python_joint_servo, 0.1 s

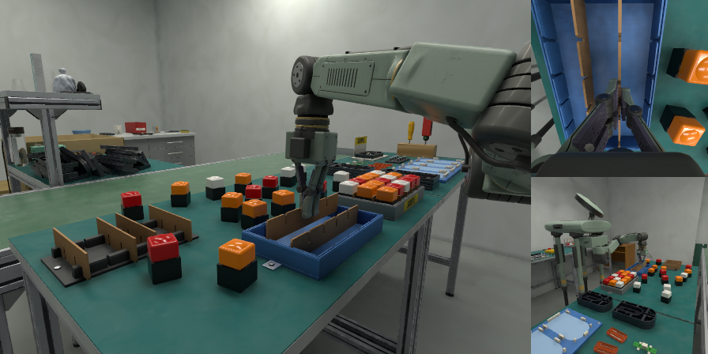R joints -103 105 68 127 -113 -99 -119, 504 215 60, -1 6 -100, 100 2 -1, 2. Torso joints 521. Base. Camera 189 689 241, 65 -73 -21, -74 -67 0
arm.servo_j([-1.802, 1.834, 1.193, 2.221, -1.965, -1.732, -2.082])
arm.gripper.move(0.002)
torso.move(0.521)
base.move(0.000, 0.000, 0.000)

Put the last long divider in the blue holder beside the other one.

arm.servo_j([-1.802, 1.826, 1.205, 2.230, -1.952, -1.725, -2.084])
arm.gripper.move(0.000)
